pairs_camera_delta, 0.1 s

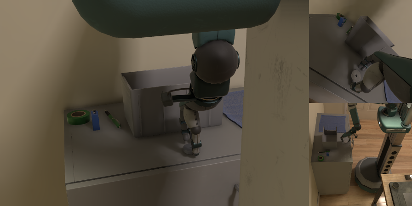R 82 85 772, 5 93 35, -14 -34 93, 52, tips 15 14 124, 21 80 125, 4 80 125. Camera 382, -5 -93 -36

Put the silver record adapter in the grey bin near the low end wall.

position x=+0 y=+9 z=+4 rotation rx=+0.1 ry=+0.0 rz=+0.0 thumb thumb_x=+0 thumb_y=+0 thumb_z=+0 index index_x=+0 index_y=+0 index_z=+0
